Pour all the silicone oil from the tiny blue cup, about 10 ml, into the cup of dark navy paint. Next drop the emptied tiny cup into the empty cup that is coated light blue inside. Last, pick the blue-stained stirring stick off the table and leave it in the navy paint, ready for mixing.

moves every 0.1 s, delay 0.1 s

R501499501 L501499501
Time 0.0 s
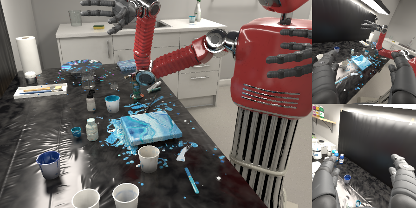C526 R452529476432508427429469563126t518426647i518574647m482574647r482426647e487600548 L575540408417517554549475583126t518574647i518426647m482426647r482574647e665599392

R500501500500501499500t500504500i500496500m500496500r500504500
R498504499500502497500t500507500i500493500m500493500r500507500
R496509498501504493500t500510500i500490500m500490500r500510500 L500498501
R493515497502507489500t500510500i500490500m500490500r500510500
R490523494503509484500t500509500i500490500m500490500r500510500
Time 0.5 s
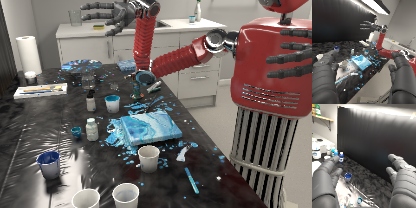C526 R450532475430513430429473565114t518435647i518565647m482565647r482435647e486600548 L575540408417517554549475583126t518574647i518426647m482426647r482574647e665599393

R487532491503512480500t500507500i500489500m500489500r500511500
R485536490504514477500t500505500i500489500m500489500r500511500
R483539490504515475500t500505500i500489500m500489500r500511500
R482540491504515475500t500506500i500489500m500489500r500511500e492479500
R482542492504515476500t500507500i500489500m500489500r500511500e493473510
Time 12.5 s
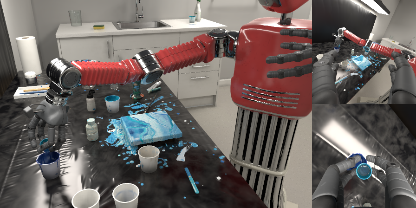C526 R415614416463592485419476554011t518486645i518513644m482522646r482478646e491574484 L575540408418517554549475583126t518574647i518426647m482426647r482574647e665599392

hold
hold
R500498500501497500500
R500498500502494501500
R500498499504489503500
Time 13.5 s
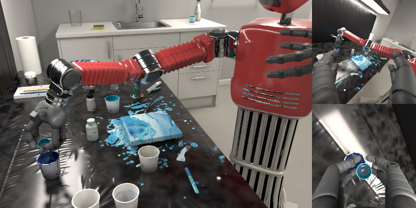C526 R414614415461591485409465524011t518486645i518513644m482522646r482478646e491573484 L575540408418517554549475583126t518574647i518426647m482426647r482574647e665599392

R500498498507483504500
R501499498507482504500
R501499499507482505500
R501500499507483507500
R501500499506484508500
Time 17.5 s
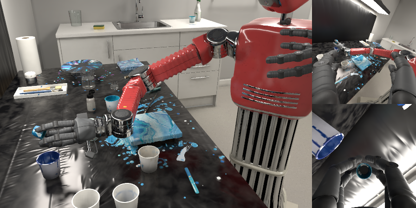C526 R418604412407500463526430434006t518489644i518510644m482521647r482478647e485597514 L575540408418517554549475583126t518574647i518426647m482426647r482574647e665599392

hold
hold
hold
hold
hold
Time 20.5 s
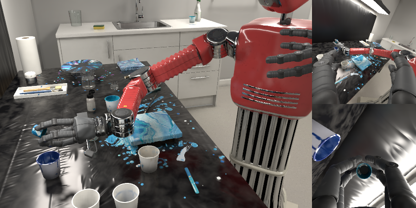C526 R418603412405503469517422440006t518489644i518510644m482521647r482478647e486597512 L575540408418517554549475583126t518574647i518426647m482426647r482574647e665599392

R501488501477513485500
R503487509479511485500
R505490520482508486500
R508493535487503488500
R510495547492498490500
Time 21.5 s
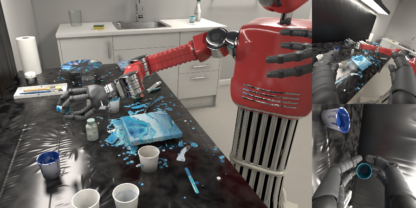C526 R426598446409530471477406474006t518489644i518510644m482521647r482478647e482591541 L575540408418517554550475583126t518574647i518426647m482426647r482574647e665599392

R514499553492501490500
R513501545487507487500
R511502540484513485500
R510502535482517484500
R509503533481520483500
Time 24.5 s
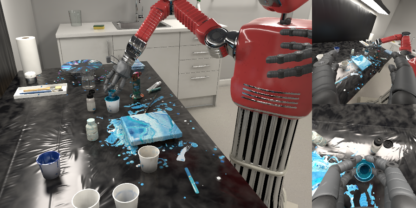C526 R446615525447582477460500592008t518488645i518511645m482522647r482478647e517525598 L575540408417517554549475583126t518574647i518426647m482426647r482574647e665599393

Rt500451504i500545505m500540503r500462503
Rt500458498i500544498m500541498r500458498
Rt500471494i500532494m500532494r500469494
Rt500488496i500520495m500518495
Rt500494498
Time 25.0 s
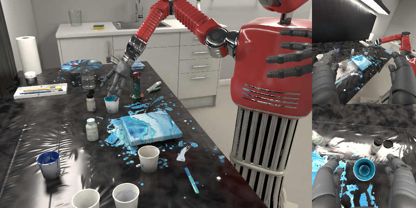C526 R446615525447582477460500592121t518430648i518567649m482568649r482432649e517525598 L575540408417517554549475583126t518574647i518426647m482426647r482574647e665599392

Rt500497499
Rt500497499
Rr500501500
R501497499t500507500i500496500m500497500r500504500
R503493496500499500500t500511500i500493500m500493500r500507500
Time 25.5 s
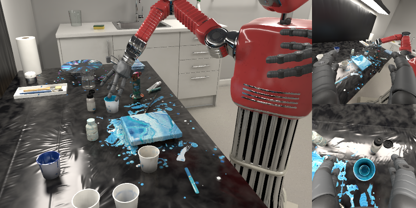C526 R446615525447582477460500592126t518426647i518574647m482573647r482427647e517525598 L575540408418517554549475583126t518574647i518426647m482426647r482574647e665599392

R507489489500498500500t500512500i500490500m500490500r500509500
R512486481499496499500t500509500i500490500m500490500r500510500
R518488471498494498500t500507500i500490500m500490500r500511500
R523490462496491497500t500505500i500489500m500490500r500511500
R528496453494489495500t500504500i500489500m500490500r500511500
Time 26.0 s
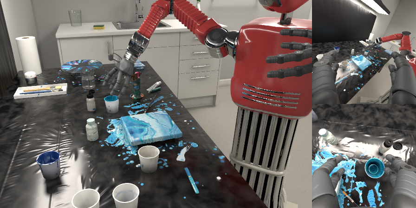C526 R452610515450582472454502589101t518442647i518559647m482559647r482442647e517524597 L575540408417517554549475583126t518574647i518426647m482426647r482574647e665599393

R531502448493488494500t500505500i500489500m500490500r500511500
R532506446493487493500t500506500i500490499m500490500r500511497
R533507444492487493500t500507499i500489494m500490496r500511492
R534508443492487493500t500508500i500489490m500490492r500511488
R534508444492487493500t500508497i500489486m500490488r500511487
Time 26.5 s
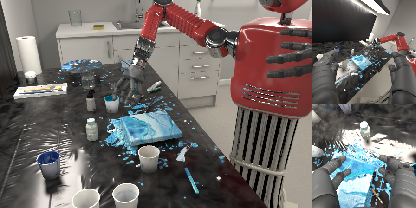C526 R469612488467582454437518576075t518451647i518541644m482543645r482460642e506533591 L575540408417517554549475583126t518574647i518426647m482426647r482574647e665599392

R534507444492486494500t500509494i500490489m500490487r500510491
R533506445493486495500t500509491i500490493m500490491r500510495
R534504444495485497500t500509488i500490497m500490495r500510498
R535502443498483500500t500509489i500494499m500490498r500506499
R536499443500482504500t500509493i500495500m500494499r500505500
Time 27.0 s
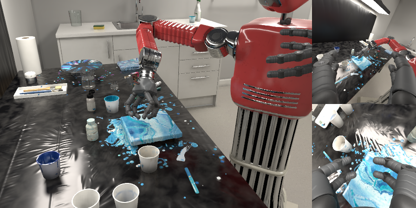C526 R487615458488579440423531556044t518466635i518526631m482527631r482475631e489553577 L575540408417517554549475583126t518574647i518426647m482426647r482574647e665599392

R536496443502481507500t500508497i500495500m500495500r500504500
R536495444503481508500t500506500m500496500e484554428
R537495443504480509500t500505500
R537495442504480510500t500506500
R537495443504480510500t500503499i500497499m500497499r500503499
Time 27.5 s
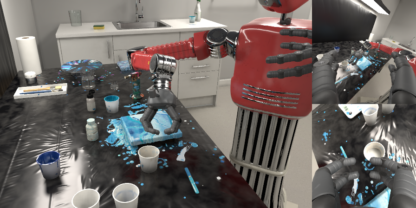C526 R506614429499581442405518527028t518476631i518520631m482520631r482480631e479581543 L575540408417517554549475583126t518574647i518426647m482426647r482574647e665599392

R536496446504481509500t500501500i500499500m500499500r500500501
R536500448504481509500r500501500e513507430
R531507455503484507500t500501500i500501500m500501500r500499500e514504444
R525515463502486506500t500502500e515506458
R519525472501489503500i500501500r500499500e514511473
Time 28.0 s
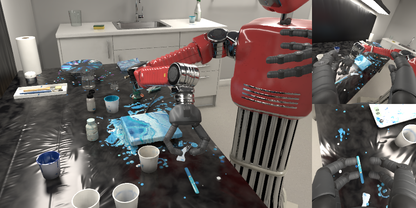C526 R524616404504585448400502496024t518479630i518519630m482519630r482481630e485589506 L575540408417517554549475583126t518574647i518426647m482426647r482574647e665599392

R514533480500492501500
R510534487500494500500
R508530490499496500500
R506522493499497500500
R504513496
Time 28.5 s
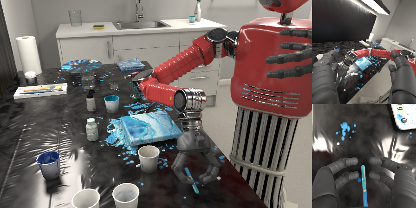C526 R530632395508586450401500484023t518480630i518520630m482520630r482480630e491596498 L575540408417517554549475583126t518574647i518426647m482426647r482574647e665599393

R502506498500499500500
hold
hold
hold
hold
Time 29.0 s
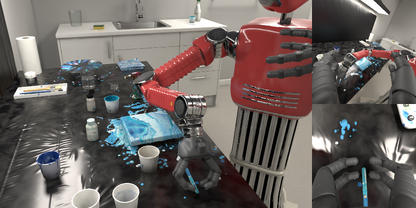C526 R531635394509586450402500482023t518480630i518520630m482520630r482480630e492598497 L575540408418517554549475583126t518574647i518426647m482426647r482574647e665599393

R501501501
R501503501
R501504501
R500503501
R500504501
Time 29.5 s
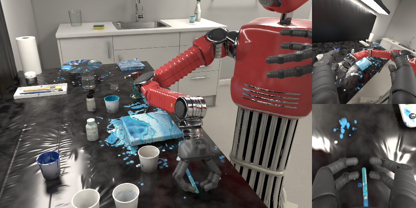C526 R531637394509586450402500482024t518480630i518520630m482520630r482480630e492598497 L575540408418517554549475583126t518574647i518426647m482426647r482574647e665599393

R500504501
R501504500
R501503500
R500498501
Rm500501501
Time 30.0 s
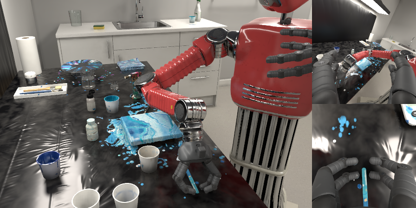C526 R531638394509586449402500482024t518480630i518520630m482519630r482481630e493599498 L575540408418517554549475583126t518574647i518426647m482426647r482574647e665599393

Rr500499501
hold
hold
hold
Rt500503500i500497500m500497500r500503500
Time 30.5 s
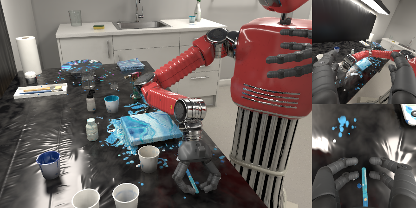C526 R531638394509586450402500482024t518480630i518520630m482520630r482480630e493599498 L575540408418517554549475583126t518574647i518426647m482426647r482574647e665599393

Rt500505500i500495500m500495500r500505500
hold
Rt500503500i500495500m500495500r500505500
Rt500503500i500495500m500495500r500505500
Ri500495500m500495500r500505500
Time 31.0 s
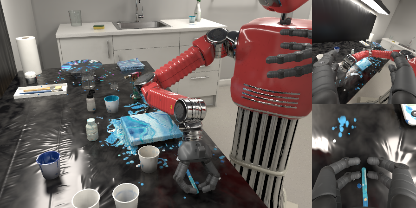C526 R531638394509586450402500482013t518485630i518514630m482514630r482486630e493599498 L575540408418517554549475583126t518574647i518426647m482426647r482574647e665599393

Rt500503500i500495500m500495500r500505500
Rt500503500i500495500m500495500r500505500
Rt500504500i500495500m500499500r500501500
R501499500t500504500i500495500m500500499r500500499
Rt500504500m500500499r500500499
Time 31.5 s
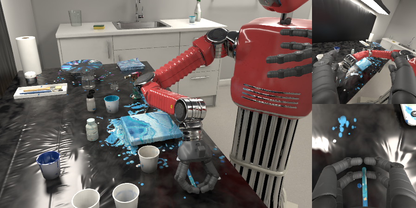C526 R531638394509586450402500482001t518490631i518507631m482511631r482489631e492599498 L575540408418517554549475583126t518574647i518426647m482426647r482574647e665599393

Rt500504500
R500497501t500500499m500499500r500501500
R500494501t500501498i500496497m500497498r500504498
R500491501
R501488501t500502499i500496498m500496498
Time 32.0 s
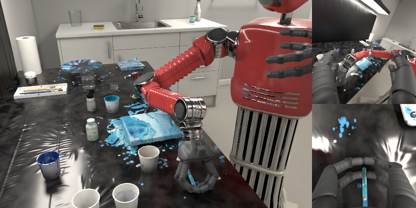C526 R531637394509586450402500482000t518492630i518505630m482511631r482489631e492599498 L575540408418517554549475583126t518574647i518426647m482426647r482574647e665599393

R501486500
R500484500
R500484500
R500484501
R501489501
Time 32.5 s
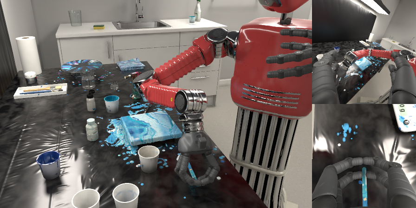C526 R531630394509586450402500482000t518492630i518505631m482511630r482489631e492597496 L575540408418517554549475583126t518574647i518426647m482426647r482574647e665599393

hold
hold
hold
R498493500t500501499i500497498
R495486500499501501500
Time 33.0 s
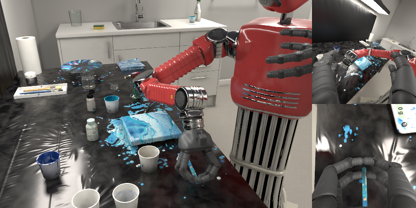C526 R531629394509586450402500482000t518492630i518505631m482511630r482489631e492596496 L575540408418517554549475583126t518574647i518426647m482426647r482574647e665599393

R490476500497502501500i500498498
R486470501496504502500
R475466500495507503500
R464467499494509504500e490483509
R452472499493511506500
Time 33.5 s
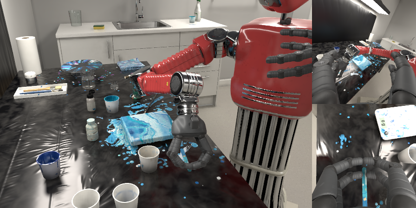C526 R522616393502583444401496490000t518492630i518505630m482511630r482489631e489591497 L575540408418517554549475583126t518574647i518426647m482426647r482574647e665599393

R444478499492513507500
R439483499491514508500
R436485500490515509500
R436486502490515510500e493496518
R435485503490515510500e494495516
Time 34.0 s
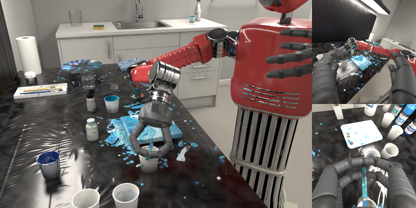C526 R492606392478572435402484515000t518492630i518505630m482511630r482489631e484587505 L575540408418517554549475583126t518574647i518426647m482426647r482574647e665599393

R435484503490515509500e495497514
R437485504489515508500e497500511
R436486505488514507500e497501512
R434484506487513506500e498501512
R434485508486512504500e498501511
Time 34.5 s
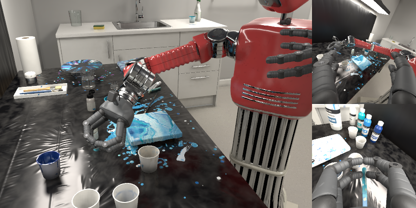C526 R457598392452555431413477543000t518492630i518505630m482511630r482489631e482585512 L575540408417517554549475583126t518574647i518426647m482426647r482574647e665599392

R436486509485510502500
R437486510484510502500
R437486510484510502500
R439489511485510502500
R444493511486510502500e503505494
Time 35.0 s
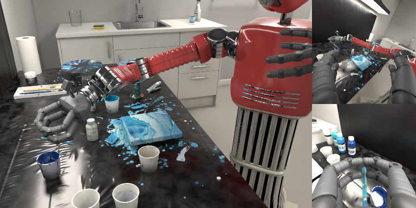C526 R423591396438534430423488563000t518492630i518505630m482511630r482489631e482587516 L575540408417517554549475583126t518574647i518426647m482426647r482574647e665599392

R453500510487509503500e504507492
R464507508489507503500
R479514506493505502500
R489516505495504501500
R496512503497503501500
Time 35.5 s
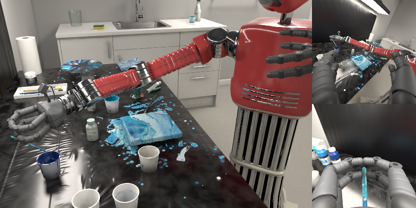C526 R404594400428520433432498573000t518492630i518505630m482511630r482489631e484591512 L575540408417517554549475583126t518574647i518426647m482426647r482574647e665599393

R498508502
hold
hold
hold
R503502502
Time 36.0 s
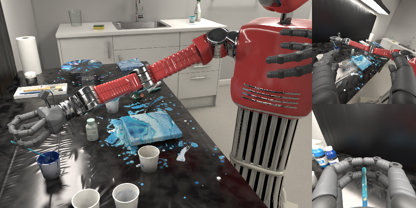C526 R403598401427518434433499574000t518492630i518505630m482511630r482489631e485595511 L575540408417517554549475583126t518574647i518426647m482426647r482574647e665599393

R504507504
R506514507499501500500
R507519509
R509521509
R508518508500500499500e502509510
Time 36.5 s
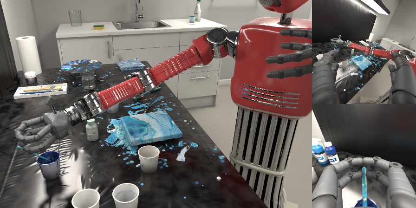C526 R405605403426518435434500575000t518492630i518505630m482511630r482489631e487599514 L575540408418517554549475583126t518574647i518426647m482426647r482574647e665599393

R507515506i500497499
R505513505500500500500
R504510504e507513501
R503506503e507512500
hold
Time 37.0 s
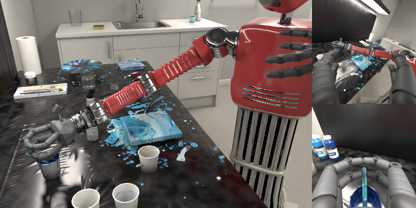C526 R408612406426518435434500575000t518492630i518504630m482511630r482489631e489604517 L575540408418517554549475583126t518574647i518426647m482426647r482574647e665599393

hold
hold
hold
hold
hold
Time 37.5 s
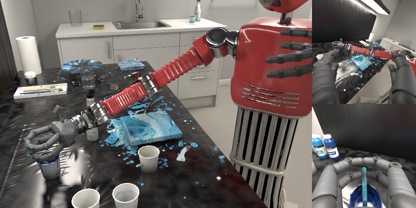C526 R408613406426518435434500575000t518492630i518504630m482511630r482489631e490606517 L575540408418517554549475583126t518574647i518426647m482426647r482574647e665599393

hold
R501499501
Rt500497502i500503501m500500501r500500501
R500500501t500485507i500517507m500512506r500487506
R500498501t500474509i500531509m500525509r500475509
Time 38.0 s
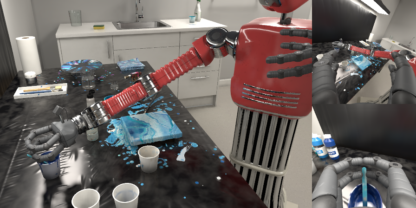C526 R408613406426518435434500575000t518490631i518506631m482511631r482489631e490606517 L575540408418517554549475583126t518574647i518426647m482426647r482574647e665599393

R501494501t500474507i500531508m500526508r500473508
R503487502t500484503r500482504
R505477504
R508468507501500498500
R512462511504500495500
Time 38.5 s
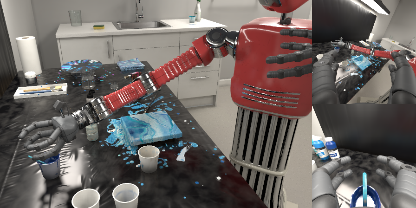C526 R409607407426518435434500575060t518463640i518538640m482538640r482462640e489605519 L575540408418517554549475583126t518574647i518426647m482426647r482574647e665599393

R517460515507500492500m500501500e484471519
R521461518509500490500t500499500e484468518
R522464519510500489500
R517473515508500491500
R511483510505500494500
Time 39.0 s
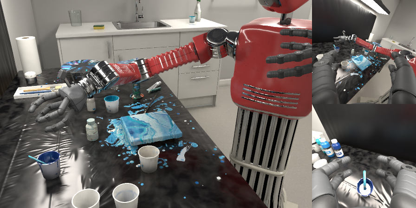C526 R418589415430538439434500575061t518462640i518539640m482539640r482462640e482591527 L575540408418517554549475583126t518574647i518426647m482426647r482574647e665599392

R505492504
R501496502501500499500
R500498501
hold
hold
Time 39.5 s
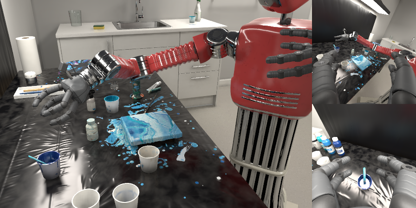C526 R420587417432542440434500575061t518462640i518539640m482539640r482462640e481588527 L575540408418517554549475583126t518574647i518426647m482426647r482574647e665599392

hold
hold
hold
hold
hold
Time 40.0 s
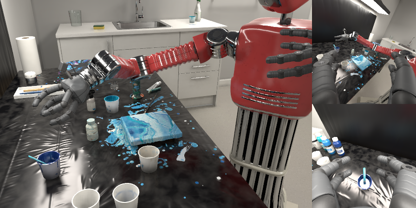C526 R420587417432542440434500575061t518462640i518539640m482539640r482462640e481588527 L575540408418517554549475583126t518574647i518426647m482426647r482574647e665599392

hold
hold
hold
hold
hold
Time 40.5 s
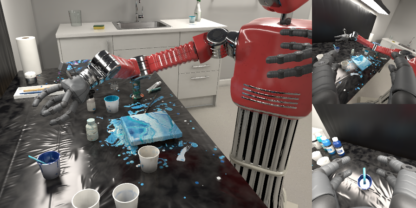C526 R420587417432542440434500575061t518462640i518539640m482539640r482462640e481588527 L575540408418517554549475583126t518574647i518426647m482426647r482574647e665599392

hold
hold
hold
hold
hold
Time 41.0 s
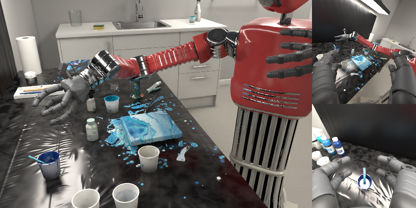C526 R420587417432542440434500575061t518462640i518539640m482539640r482462640e481588527 L575540408418517554549475583126t518574647i518426647m482426647r482574647e665599392

done
